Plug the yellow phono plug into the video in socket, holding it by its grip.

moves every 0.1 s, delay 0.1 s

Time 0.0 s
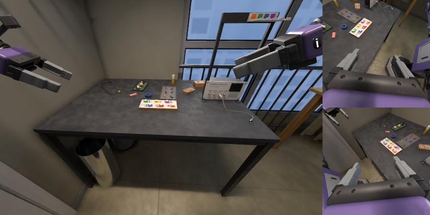C535 R549520325429555543552500586094e620559266 L419534334573564525532501405094e375551256

hold
B503500495
B510500483
B519499466
R502501502 L502501503 B528499451
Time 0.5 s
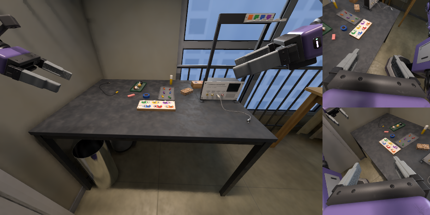C534 R549520325429555543552500586094e620559267 L419534334573564525532501405094e374551254

L503501503 B535498439
B540498431
R501500500 B542497426
B541497429
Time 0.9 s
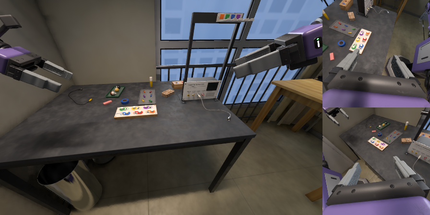C535 R549520325429555543552500585094e619559267 L420534335573564525532501405094e374551250

B538498434
B532498445
B525499457
B516499473
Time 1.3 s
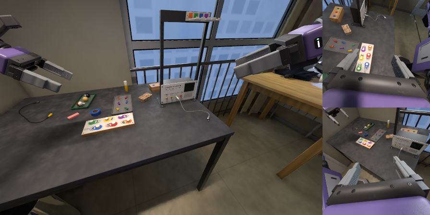C535 R549520325429555543552500586094e619559267 L420534334573564524531500405094e374551252

hold
R498499499 L498499497
hold
R499500500
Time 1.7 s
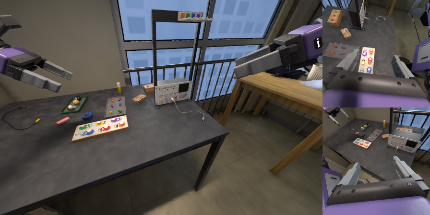C535 R549520325429555543552500586094e620559266 L420534334573564525531501405094e375551256

hold
hold
hold
R500499500 L500499500
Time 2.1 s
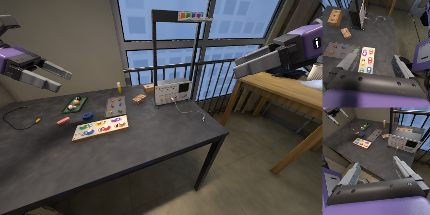C535 R549520325429555543552500586094e620559266 L420534334573564525531501405094e375551256

R500495500e500495500 L500495500e500495500
R500488500e500487500 L500488500e500488500
R500478499e500479500 L500478499e500479500
R500471499e499472501 L500471499e501472501
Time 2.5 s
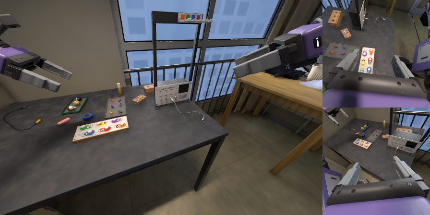C535 R549520325429555543552500586094e620560266 L420534334573564525532501405094e375552256

R500466500e497468502 L500466500e502468502
R500468500e498469501 L500468500e502469501
R500471500e499472501 L500471500e501472501
R500474500e500474500 L500474500e500474500
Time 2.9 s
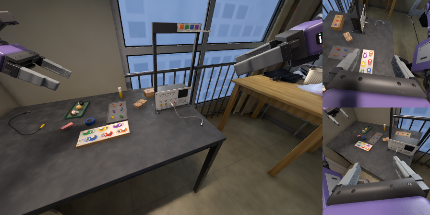C535 R549518325429555543552500586094e619559267 L420532334573564525531501405094e375551256

R500474500e500474500 L500474500e500474500
R500474500e500474500 L500474500e500474500
R500474500e500474500 L500474500e500474500
R500475500e501475500 L500475500e499475500
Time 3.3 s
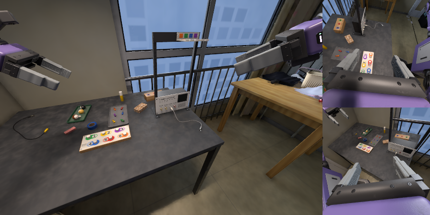C535 R549518325429555543552500586094e619559267 L420532334573564525531501405094e375551256

R500479500e503477498 L500479500e497476498
R500485500e503483497 L500485500e497483498
hold
hold
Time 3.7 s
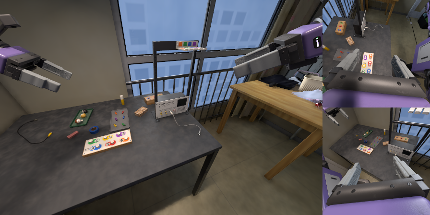C535 R549520325429555543552500586094e620559266 L420534334573564525532501405094e375552256

hold
hold
hold
hold
L491507502500496500500
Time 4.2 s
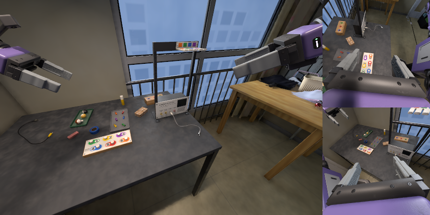C535 R549520325429555543552500586094e620559266 L420534334573564525532501405094e375551256

R500500500 L480515505500491500500
L465526508500484499500
L454533509500480499500
L448538510500477499500
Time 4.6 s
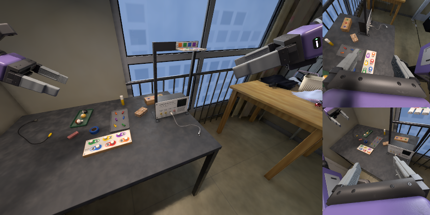C535 R549520325429555543552500586094e620559266 L412539336570564533542501409094e372555253

L447540511500476500500
L447540511501476500500
L446540511501476500500
L445539510501476500500
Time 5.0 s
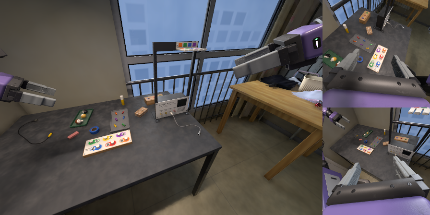C535 R549520325429555543552500586094e620559266 L395553340559563551565501424094e367566245

L445539510500476500490
L445540510500475499500
L445540510500475499488
L445540510501475500500
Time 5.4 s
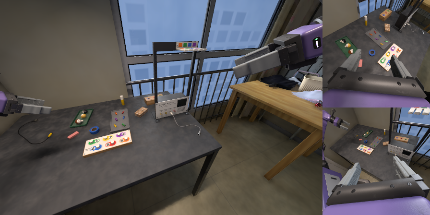C535 R549520325429555543552500586094e620559266 L376566343543562566584500445074e365577239

L444540509501476500489
L444540509501476500500
L444540509501476500490
L445540509501475500500
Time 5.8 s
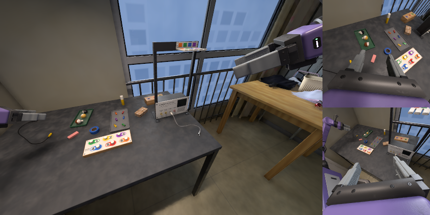C535 R549520325429555543552500586094e620559266 L357579346523561576596500471053e365584234

L446542509500475501490
L449545510500475500500
L453547512501476500500
L464547514501478500500
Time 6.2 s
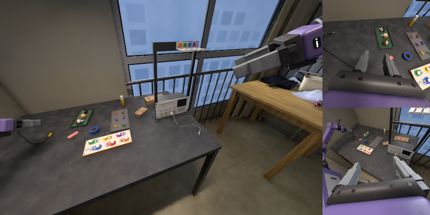C535 R549520325429555543552500586094e620559266 L340594350501561579600500499043e365588232

L475544515501480501500
L486537514501483501500
R501500500 L493529511501487501500
L497518507
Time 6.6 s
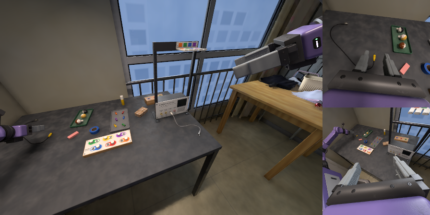C535 R549520325429555543552500586094e620559266 L331608354483560578598500521043e365589232

hold
L500502501500499500500
L500500500
hold
hold
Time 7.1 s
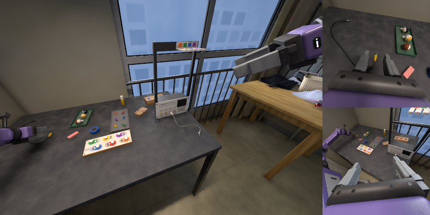C535 R549520325429555543552500586094e620559266 L331612355480560577597500526043e365588233

L499505506500501500493
L499512511500503500500
L499519516500504500500
L498523516
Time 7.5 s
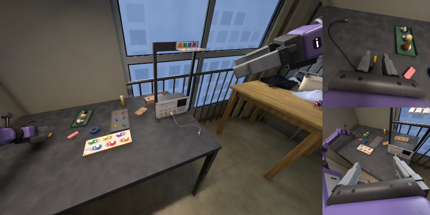C535 R549520325429555543552500586094e620559266 L330614358481560578597500524036e365587234

L498522514500502500500
L498519509
L498512505
hold
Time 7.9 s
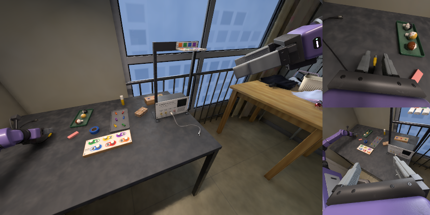C535 R549520325429555543552500586094e620559266 L330621362483560578598500521036e365582239

hold
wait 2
L500501500
L501503500
L501506501
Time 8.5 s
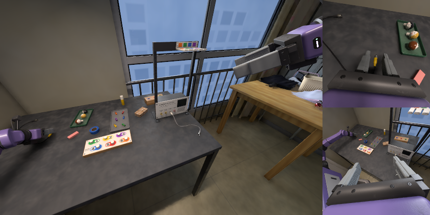C535 R549520325429555543552500586094e620559266 L329622362483560578598500521036e365581240

L501507501500500501500
L500507501
L500507501
L500506500
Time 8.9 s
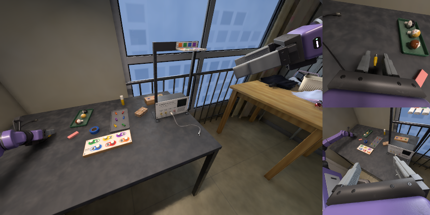C535 R549520325429555543552500586094e620559266 L330624363482560578598501522036e365581240

L500507500
L500507500
L500508500
L500508500
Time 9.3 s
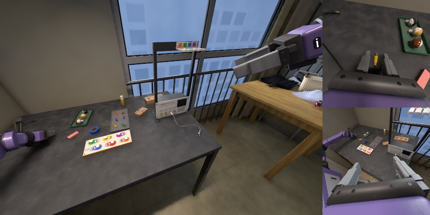C535 R549520325429555543552500586094e620559266 L330626363482560578598501522036e365581241

L500500500
hold
hold
hold
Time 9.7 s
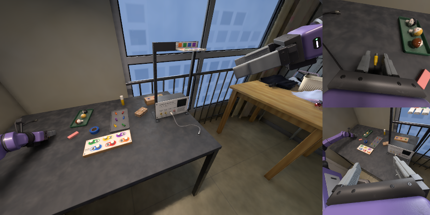C535 R549520325429555543552500586094e620559266 L330626363482560578598501522036e365581241

hold
hold
L500500500500500500464
hold
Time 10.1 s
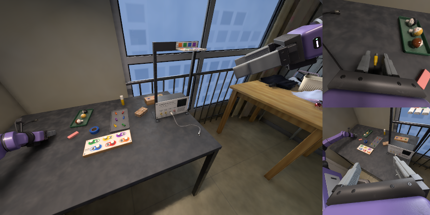C535 R549520325429555543552500586094e620559266 L330626363482560578598501522036e365581241

hold
hold
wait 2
L500487499
L502473498
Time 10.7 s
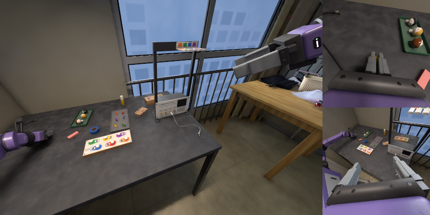C535 R549520325429555543552500586094e620559266 L330626363482560578598501521009e365581241

L509457491
L518448481500499500500
L526447470
L531448463500498499500
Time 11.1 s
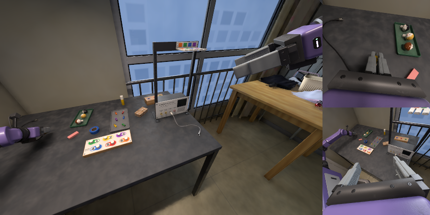C535 R549520325429555543552500586094e620559266 L332615360483560578598501521009e365584237

L534452459
L536454458
L537456457500499500500
L538456457
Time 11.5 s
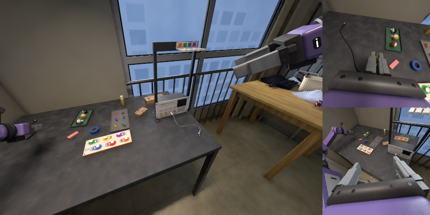C535 R549520325429555543552500586094e620559266 L343598348481560578597500523009e366594227

L538457457499499500500
L539457457499499500500
L539457457
L539457457
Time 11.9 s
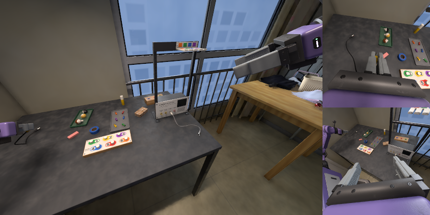C535 R549520325429555543552500586094e620559266 L356584333480560578597500525009e368598221

L540457458
L543458460499499499500
L548461465
L554464472
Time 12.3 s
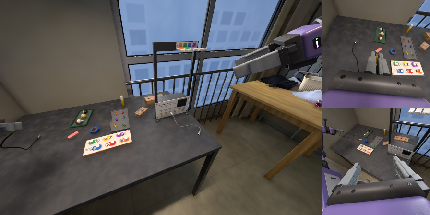C535 R549520325429555543552500586094e620559266 L369569319479559578597500526009e368597220

L561471482
L567477492500499500500
L570485502
L571491510500499500500
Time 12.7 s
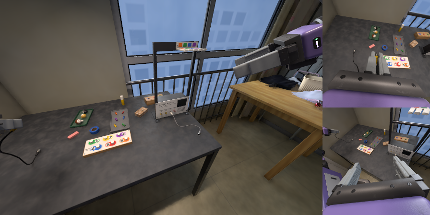C535 R549520325429555543552500586094e620559266 L388559311479560577596500527009e365589226

L571495515
L571498517499500500500
L571499518499500500500
L571499519500499500500
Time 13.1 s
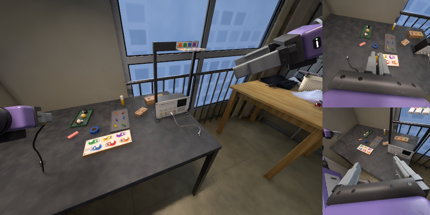C535 R549520325429555543552500585094e620559266 L411556315477560577596500529009e365572239

L571499519e529447554
L571499519
L572499519500500499500
L572499519
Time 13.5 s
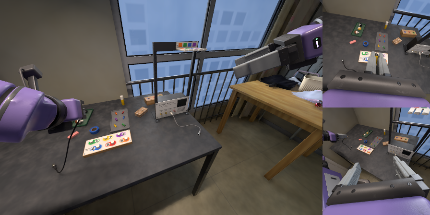C535 R549520325429555543552500585094e620559266 L434555321476560576595500530009e373554256

L572499519500499499500
L572499519
L571499519
L570501520500500500500
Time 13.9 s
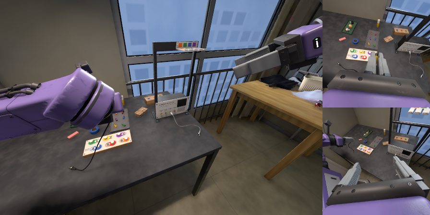C535 R549520325429555543552500585094e620559266 L457555328475560576595500532009e391540272

L568507523
L565514528500499500500
L555526534
L543538539
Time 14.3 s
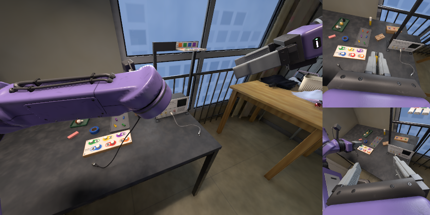C535 R549520325429555543552500585094e620559266 L480556335474560575594500533009e412534283

L526549541
L513555542500500500500
L503559542e507540526
L499560542500499500500
